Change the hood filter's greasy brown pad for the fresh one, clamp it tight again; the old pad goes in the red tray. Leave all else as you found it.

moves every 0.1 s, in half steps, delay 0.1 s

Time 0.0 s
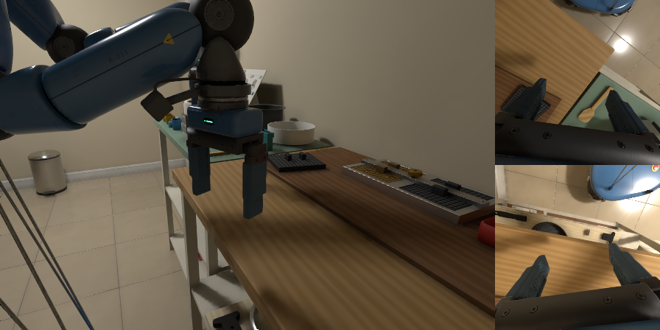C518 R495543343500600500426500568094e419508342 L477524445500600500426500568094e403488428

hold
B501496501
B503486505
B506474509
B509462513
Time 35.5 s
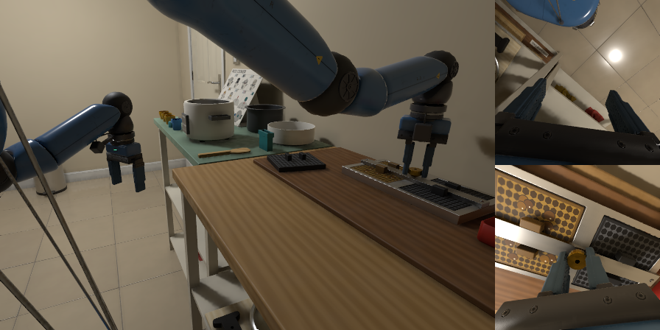C518 R601557410500600500584500446028e533503368 L416582448500600500415500552094e376545382

R500498500500428500500
R500498500500408500500
R498498499500398500500
R498498499500394500500
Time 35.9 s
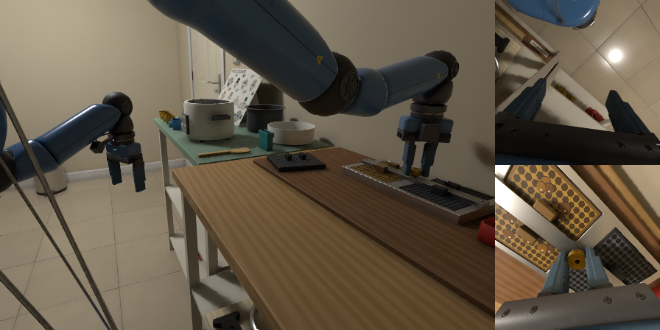C518 R601557410500600500599500489028e533503368 L416582448500600500415500552094e376546382

R498498499500392500500
R498498499500392500500
R498498499498392499500
R498498499498392499500
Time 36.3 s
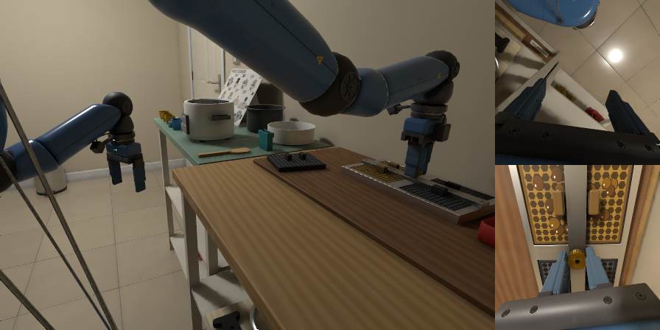C518 R601557410500600500576500565028e533503368 L416582448500600500415500552094e376545382

R498498499500392500500
R498498499500390500500
R498498499500392500500
R498498499500392500500
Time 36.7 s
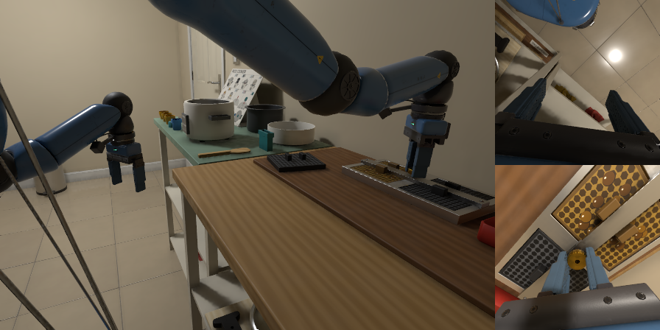C518 R601557410500600500502500600028e533503368 L416582448500600500415500552094e376545382

R498498499500392500500
R498498499500392500500
R498498499500392500500
R499498497500390500500
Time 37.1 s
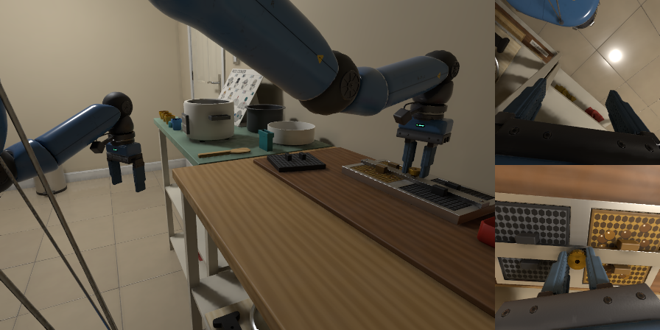C518 R601557410500600500428500569028e533503368 L416582448500600500415500552094e376545382

R499498497500390500500
R499498497500392500500
R499498497500392500500
R499498497500392500500
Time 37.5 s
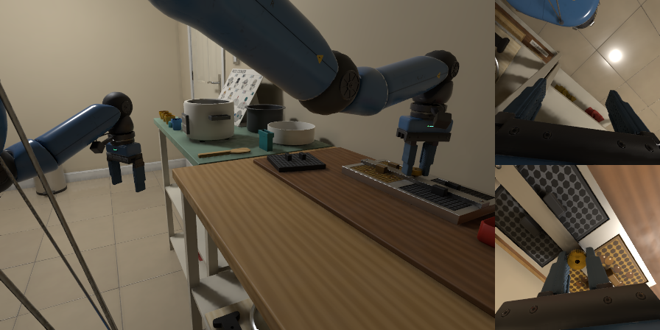C518 R601557410500600500400500493028e533503368 L416582448500600500415500552094e376545382

R499498497500392500500
R499498497500392500500
R499496497500394500500
R501496498500404500500
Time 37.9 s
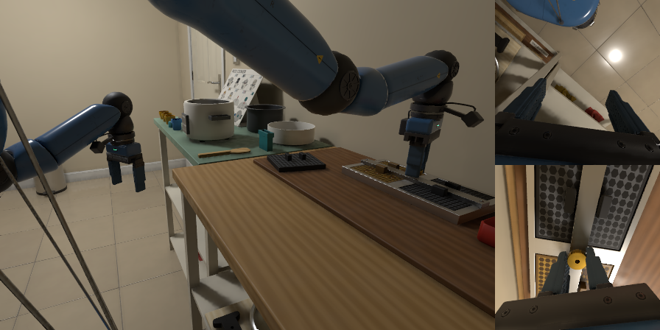C518 R601557410500600500438500421028e533503368 L416582448500600500415500552094e376545382

R501496498500420500500
R501494498501454498500
R500492500
R500494500500498500500
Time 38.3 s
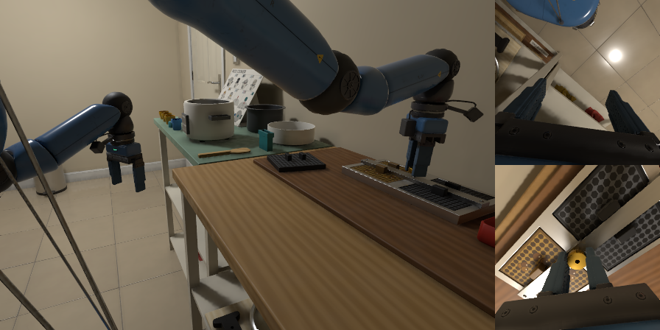C518 R601556410500600500491500400028e533503368 L416582448500600500415500552094e376545382

hold
hold
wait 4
R497498501
hold
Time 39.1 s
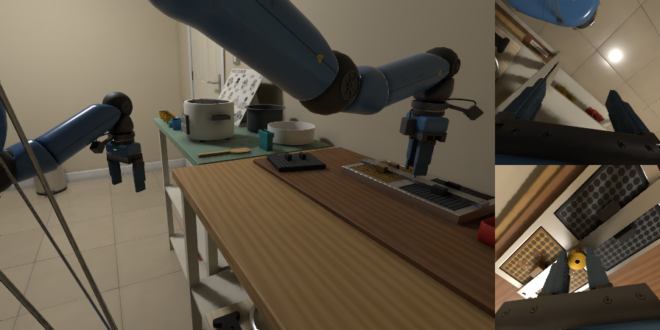C518 R601555410500600500492500400028e534503368 L416582448500600500415500552094e376545382

hold
hold
R497482501
R492466503
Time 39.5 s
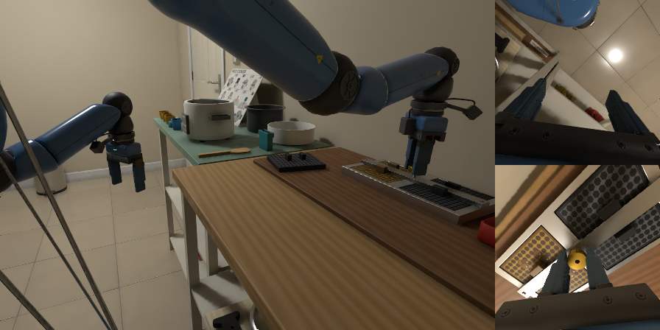C518 R601555410500600500492500400028e533503368 L416582448500600500415500552094e376545382

R475470510500504500500
R454482515500508500500
R432492524498510499500
R413498534500512500500
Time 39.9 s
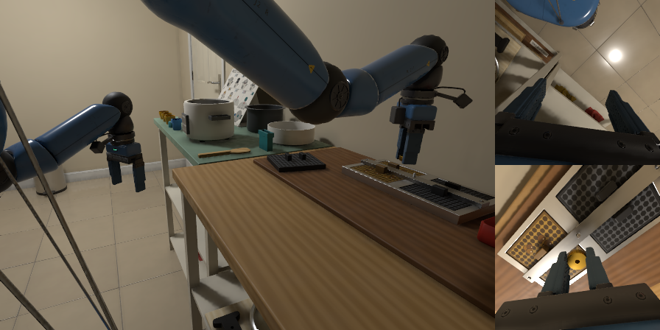C518 R593549413500600500488500401028e530507368 L416582448500600500415500552094e376546382

R406500540507514495500
R405500542513514488500
R403500541514514489500
R406504540513514491500
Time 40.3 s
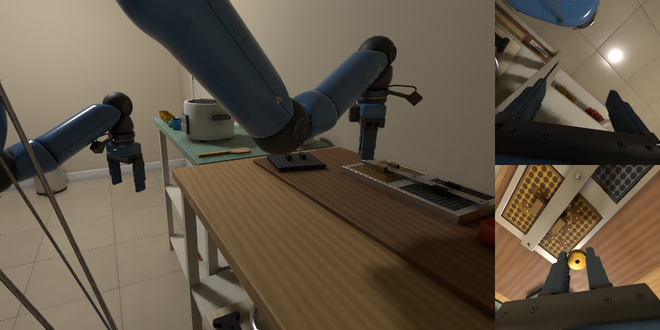C518 R573549422507600506478508403028e516520369 L416582448500600500415500552094e376546382

R424518531505512498500
R444536521496508507500
R466548510488504514500
R484554501485502517500
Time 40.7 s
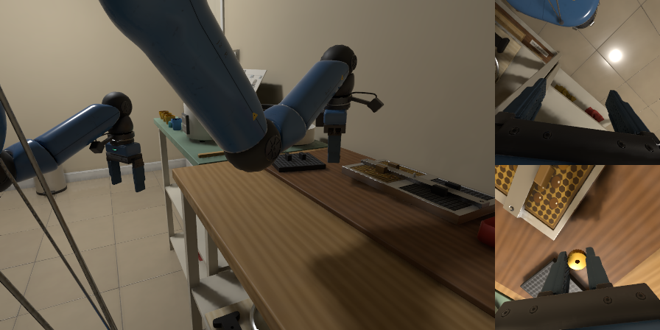C518 R557555428507600507470509405028e505527368 L416582448500600500415500552094e376545382

R495548497488500510500
R498540499496500504514
R498522499
hold
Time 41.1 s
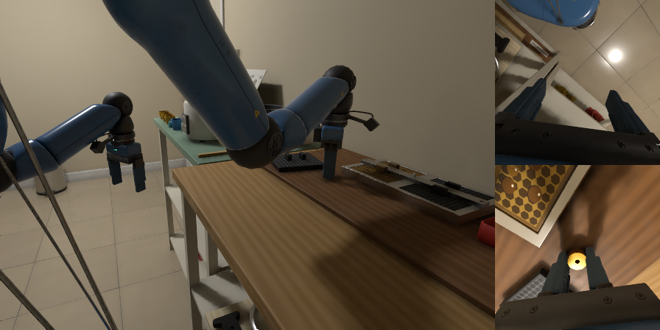C518 R556565428499600500469500405028e505526369 L416582448500600500415500552094e376545382

hold
hold
hold
hold
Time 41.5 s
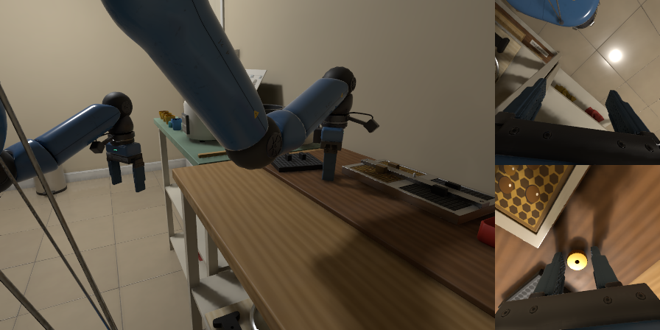C518 R556565427500600500469500405042e505527369 L416582448500600500415500552094e376545382

hold
R500478500501500498500
R504456500504500496500
R521434497513508487500
R541424489520520483500
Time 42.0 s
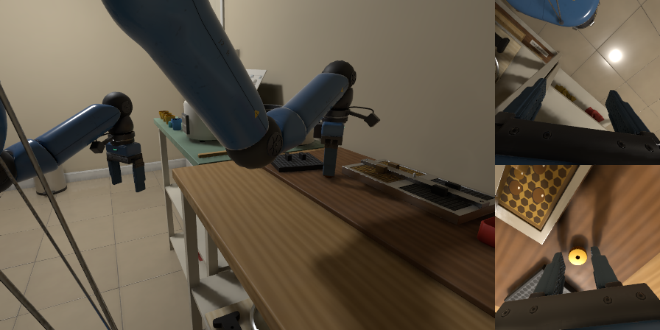C518 R556560428501600502469502405042e505526369 L416582448500600500415500552094e376545382

R566448475510534494500
R590480465499546506500
R599496460490552515500
R598500458486552518500
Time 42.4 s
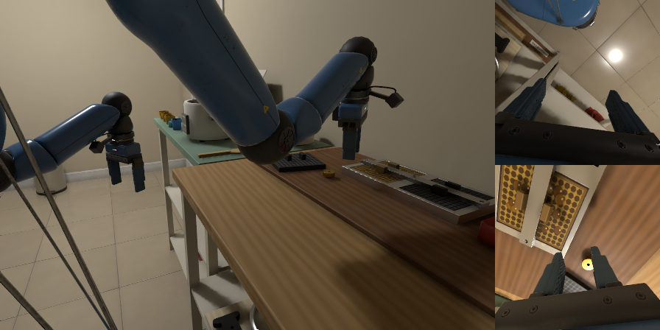C518 R570549423508599507447510416042e512523368 L416582448500600500415500552094e376545382

R597498459492552512500
R593498462498550504500
R574498468500540500500
R554502478501528498500
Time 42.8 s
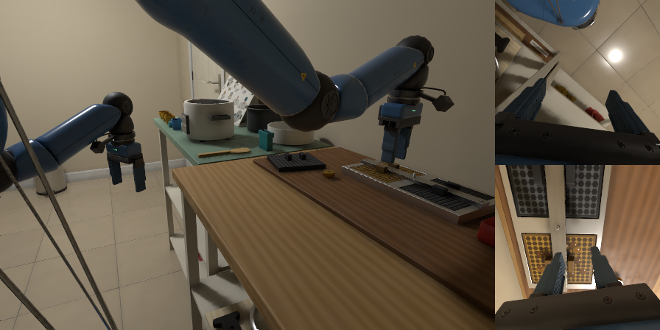C518 R592550414499600500418499443042e528508369 L416582448500600500415500552094e376545382

R535512489499518497500
R519520494499510497500
R508514497
hold
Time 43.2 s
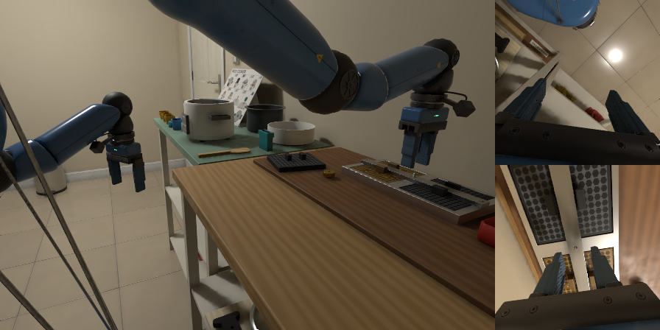C518 R600552410500600500410500457042e533503368 L416582448500600500415500552094e376545382

R500498500500500500500
hold
hold
R500514500
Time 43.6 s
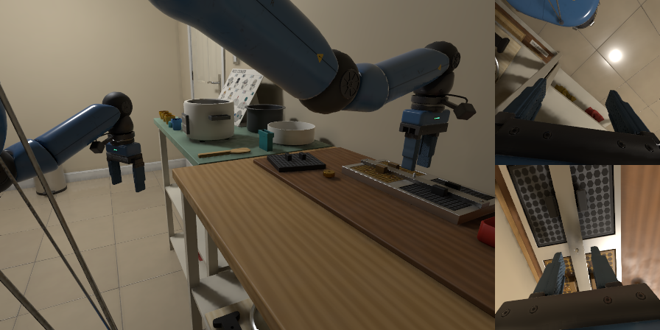C518 R601553410500600500410500457042e534503368 L416582448500600500415500552094e376545382

R500530500
R499536497
R499530497
R498518499
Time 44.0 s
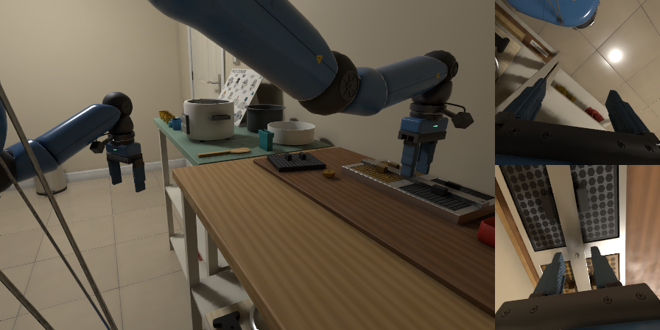C518 R601558410500600500410500457042e533503368 L416582448500600500415500552094e376545382

hold
hold
R500498500500500500474
hold
hold
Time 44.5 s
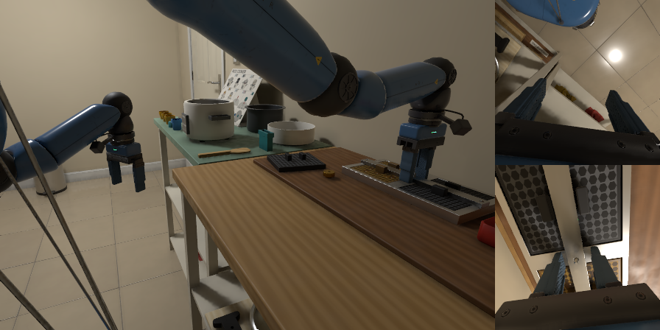C518 R601560410500600500410500457042e533504368 L416582448500600500415500552094e376545382

hold
hold
hold
hold
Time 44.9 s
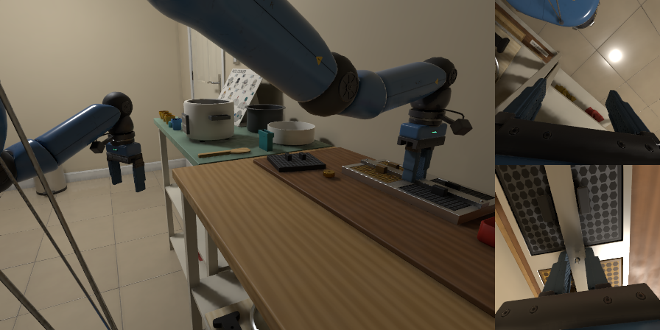C518 R601560410500600500410500457026e533503368 L416582448500600500415500552094e376545382

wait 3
R498500499
hold
hold
R499482497
R497462496
R493448492
R485448481
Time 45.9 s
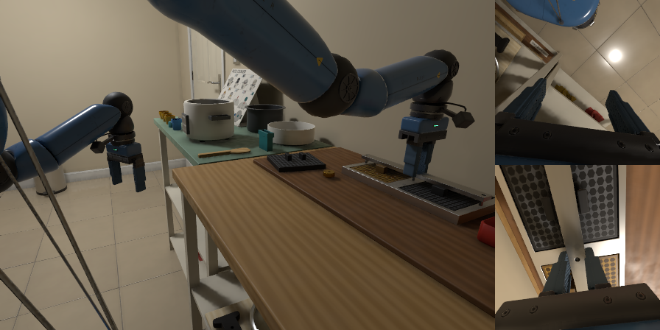C518 R601555410500600500410500457026e533504368 L416582448500600500415500552094e376546382

R472466463
R461486449501500498500
R459496443507500490500
R462498443513500479500
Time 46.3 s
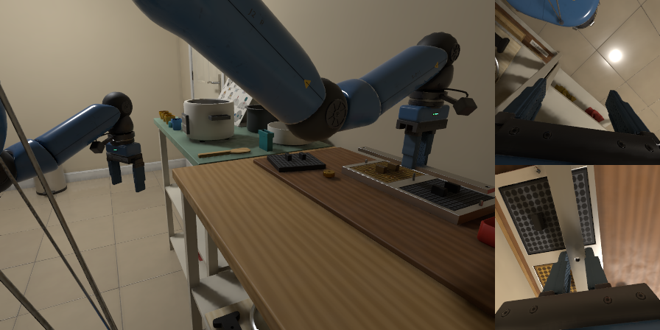C518 R594549401502600501410502457026e528513363 L416582448500600500415500552094e376546382

R457500438513500475500
R451502433510500476500
R452510435505500485500
R462526451501500498500
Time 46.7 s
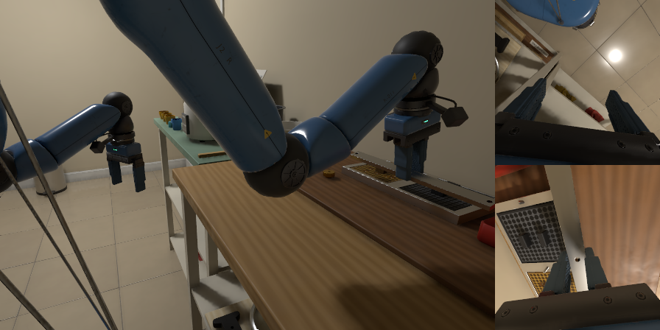C518 R584550387519598510412522458026e513530350 L416582448500600500415500552094e376546382

R477542470496500507500
R489552486493500514500
R494552495491500518500
R495544497491500518500
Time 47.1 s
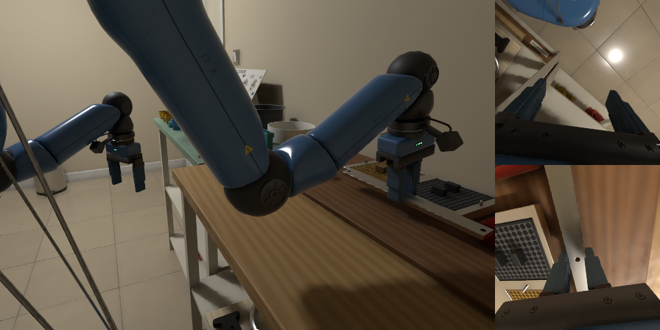C518 R579559381512599507411514458026e506535345 L416582448500600500415500552094e376545382

R496532498494500512516
R498514499497500505500
hold
R500502500
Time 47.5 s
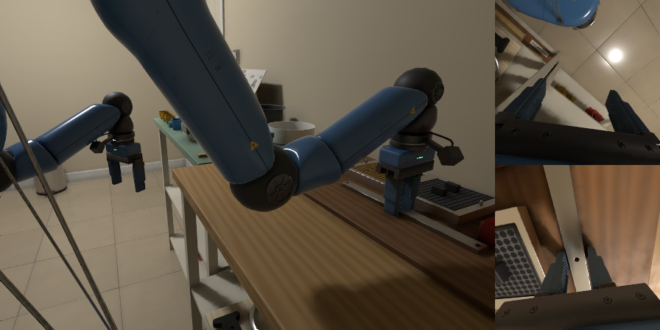C518 R579565380505600503410505457040e508534346 L416582448500600500415500552094e376545382

hold
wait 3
R502480501504500493500
R504454504508500484503
R511430519511500479500
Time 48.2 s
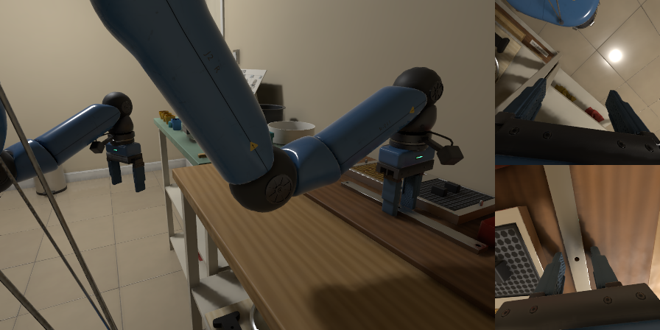C518 R579564381507600504410508457042e508534346 L416582448500600500415500552094e376546382

R517420538512500477512
R522444567506500492500
R525478591497500510508
R528496599490500520500
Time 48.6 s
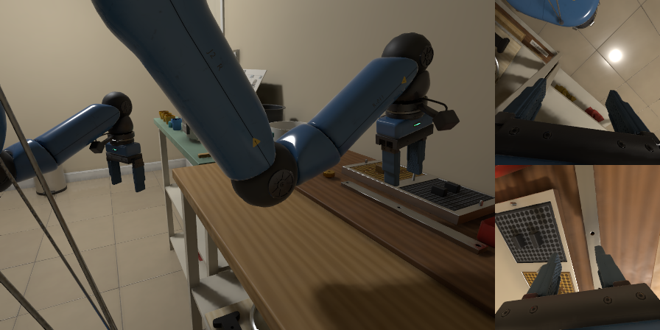C518 R582549389519598511412522458054e510532350 L416582448500600500415500552094e376546382

R526500599487500525508
R526498599489500521500
R525498596491500513505
R522498581
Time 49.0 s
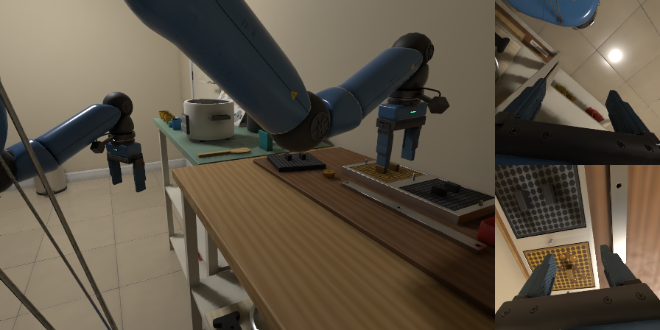C518 R588549411503600502410504457070e524515366 L416582448500600500415500552094e376545382

R517500560499500502500
R512512538
R510522521
R504518509
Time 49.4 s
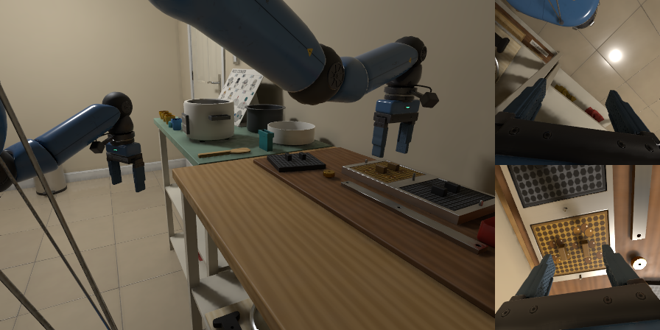C518 R592550425500600499410500457075e530499376 L416582448500600500415500552094e376545382

hold
hold
hold
R500516500
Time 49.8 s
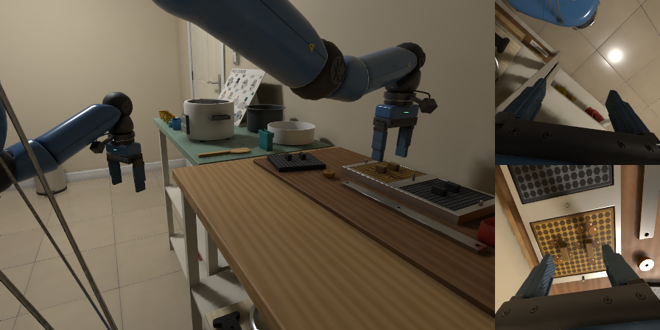C518 R593552427500600500410500457075e530498377 L416582448500600500415500552094e376545382

R500532500
R500536500
R500532500
R498520499
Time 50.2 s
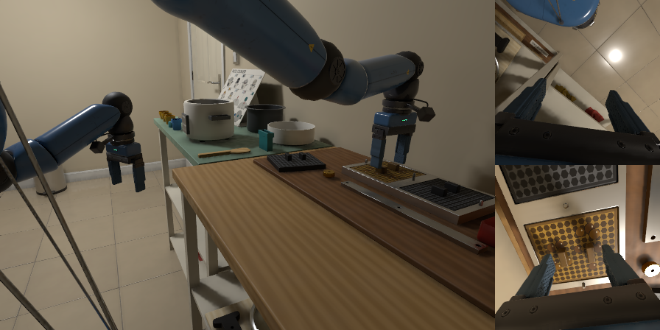C518 R593558427500600500410500457075e530498377 L416582448500600500415500552094e376545382

hold
hold
R500498500500500500470
hold
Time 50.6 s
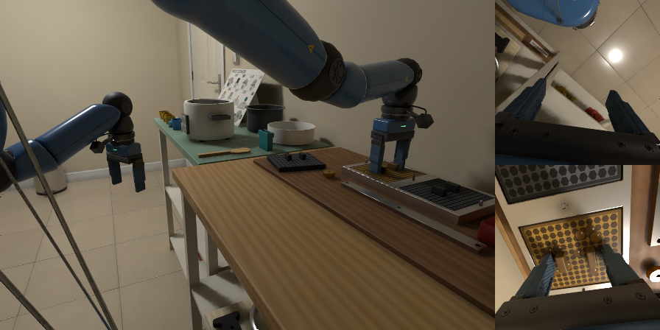C518 R593560427500600500410500457075e530499377 L416582448500600500415500552094e376545382

hold
hold
hold
hold
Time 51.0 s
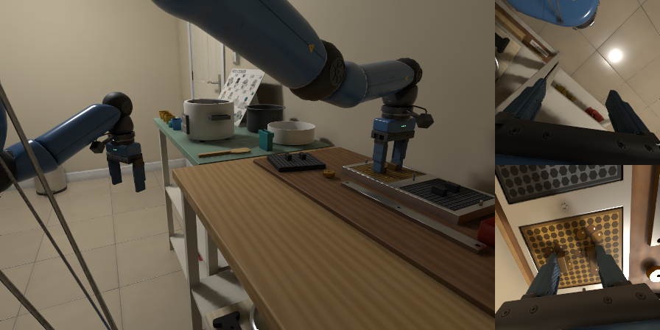C518 R593560427500600500410500457056e530498377 L416582448500600500415500552094e376545382

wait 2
R500482500
R501460498
R505442487
R512436468
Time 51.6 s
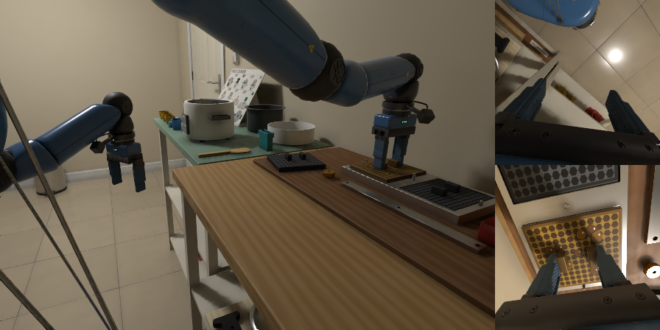C518 R593556427500600500410500457055e530499377 L416582448500600500415500552094e376546382

R523456442
R533482422
R538496412
R540498408
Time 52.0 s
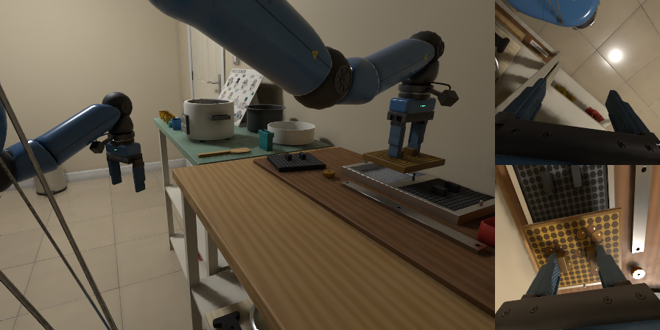C518 R597547415500600500410500457055e532502371 L416582448500600500415500552094e376546382

R538500407
R538500407
R538498407
R539498405
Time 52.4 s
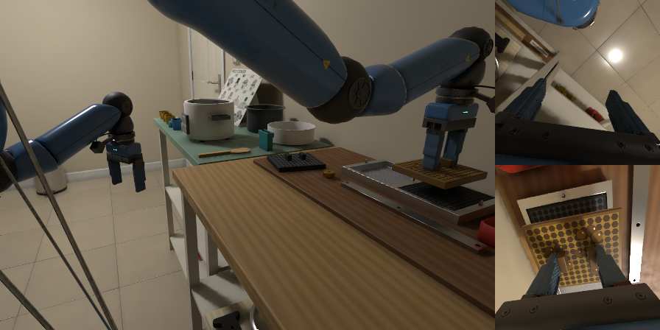C518 R606547394500600500410500457055e536505360 L416582448500600500415500552094e376546382

R539498405
R538498407
R538498407
R538498407
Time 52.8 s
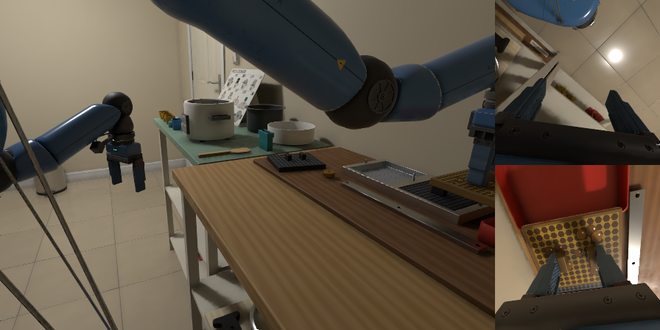C518 R615547373500600500410500457055e540505350 L416582448500600500415500552094e376545382

R536498411
R534498416
R526498435
R518500455
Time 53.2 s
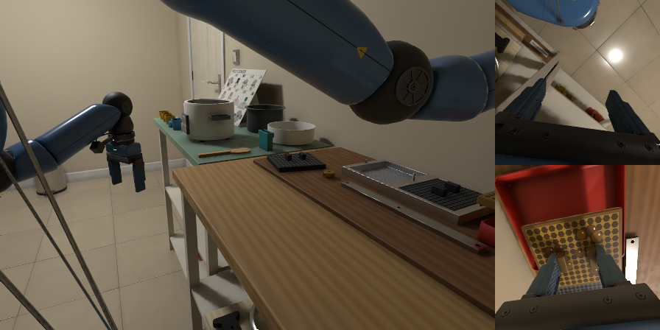C518 R623547353500600500410500457055e545501340 L416582448500600500415500552094e376545382

R511508474
R505514487
R501512494
hold
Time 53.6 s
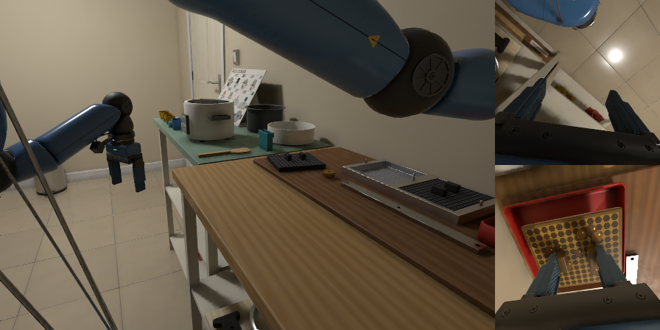C518 R626549346500600500410500457055e547498337 L416582448500600500415500552094e376545382

hold
hold
R499510502500504500500
R498524504500508500500
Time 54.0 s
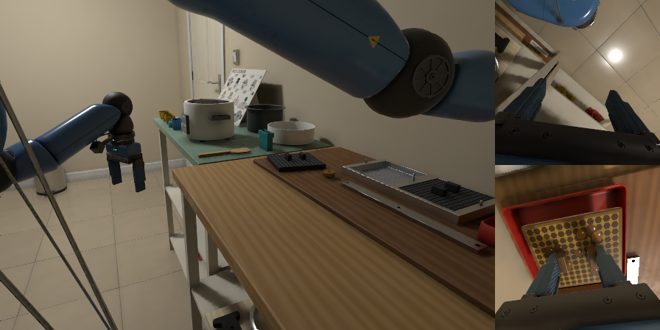C518 R626550346500600500409500457055e547499336 L416582448500600500415500552094e376545382

R499532502
R500534500
R500530500
R500526500501500498515
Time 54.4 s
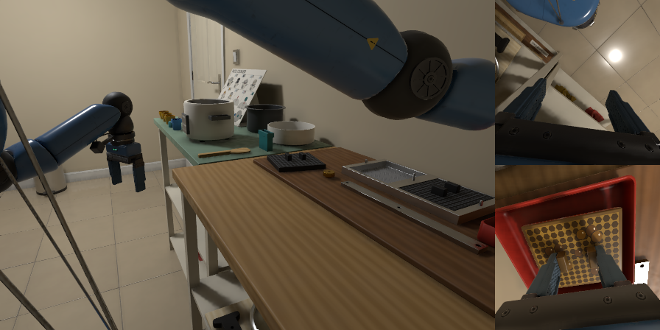C518 R626558347500600500408500460055e547499337 L416582448500600500415500552094e376545382

R500514500
R498502499500500500500
hold
hold
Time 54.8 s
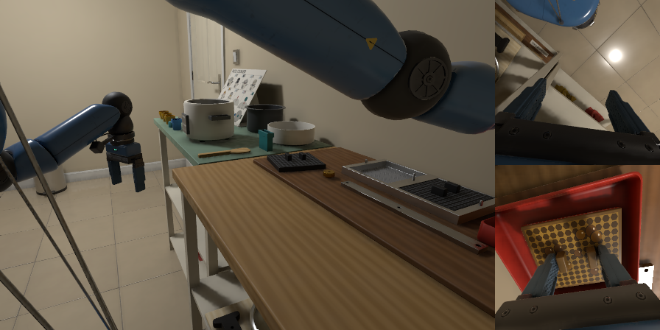C518 R626560346500600500408500460070e547499337 L416582448500600500415500552094e376545382

hold
hold
hold
R500480500
R498460504
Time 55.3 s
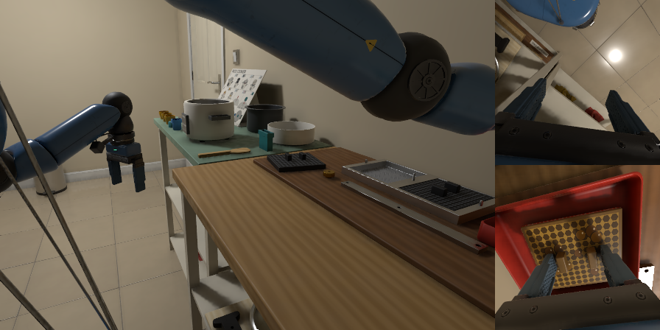C518 R626560346500600500408500460070e547500337 L416582448500600500415500552094e376545382

R487446516
R472444533500502500500
R455464553
R442486569499504502500
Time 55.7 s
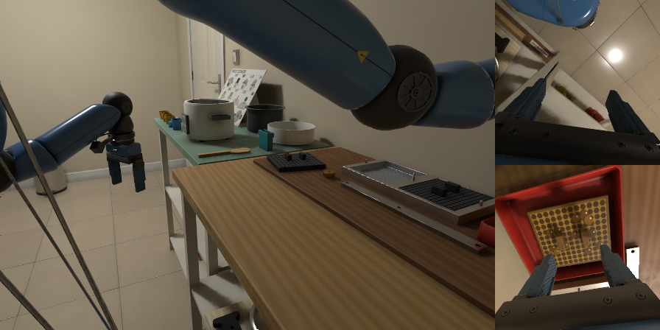C518 R622549352501600500408501461070e545503338 L416582448500600500415500552094e376545382

R436498577
R435500579503504499500
R437502580505504491500
R439500581507504486503
